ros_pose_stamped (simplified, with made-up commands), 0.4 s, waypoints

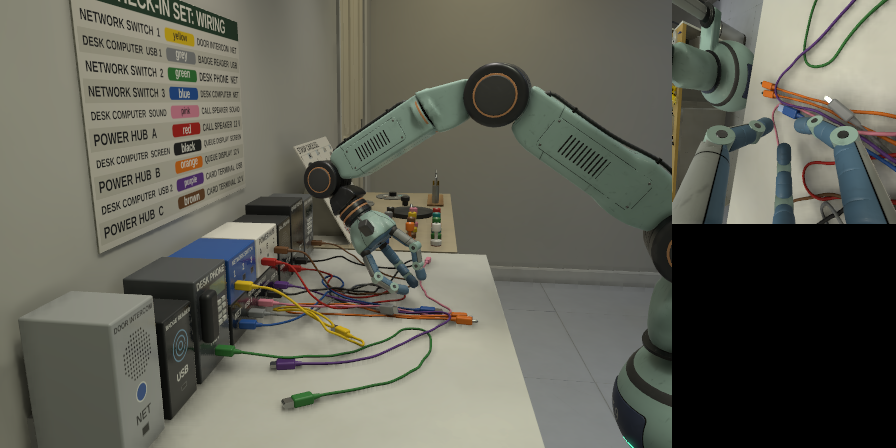R 399 -59 56, -66 25 -71, 65 -28 -70, 29, tips 0 -22 147, 19 11 147, -19 11 147. Base. Camera 354 903 381, 18 -96 -22, -98 -19 -1
pose: {position: {x: 0.3995, y: -0.0585, z: 0.0561}, orientation: {x: -0.769, y: -0.513, z: 0.223, w: 0.309}}
gripper: {position: 0.0287}
thumb: {thumb_x: 0.0000, thumb_y: -0.0224, thumb_z: 0.1469}
index: {index_x: 0.0193, index_y: 0.0109, index_z: 0.1469}
middle: {middle_x: -0.0195, middle_y: 0.0113, middle_z: 0.1467}
base: {forward: 0.0000, left: 0.0000, turn_left: 0.000}

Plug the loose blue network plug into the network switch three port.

pose: {position: {x: 0.3860, y: -0.0526, z: 0.0419}, orientation: {x: -0.828, y: -0.493, z: 0.184, w: 0.194}}
gripper: {position: 0.0288}
thumb: {thumb_x: 0.0000, thumb_y: -0.0216, thumb_z: 0.1462}
index: {index_x: 0.0195, index_y: 0.0109, index_z: 0.1470}
middle: {middle_x: -0.0196, middle_y: 0.0116, middle_z: 0.1468}
